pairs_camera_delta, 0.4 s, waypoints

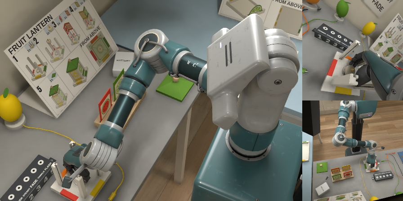R -219 226 1173, 1 65 76, -76 -49 43, 35, tips 15 20 124, 25 70 125, 7 70 125, -10 43 56, -22 41 51. Base. Camera 1092, 0 -65 -76

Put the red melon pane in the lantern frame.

position x=+0 y=-45 z=-51 grip=+12 thumb thumb_x=+0 thumb_y=-5 thumb_z=+0 index index_x=-1 index_y=+7 index_z=+0 middle middle_x=+0 middle_y=+7 middle_z=+0 ring ring_x=+0 ring_y=-3 ring_z=+8 little little_x=+1 little_y=-2 little_z=+7 | base forward=+0 left=+0 turn_left=+0.0
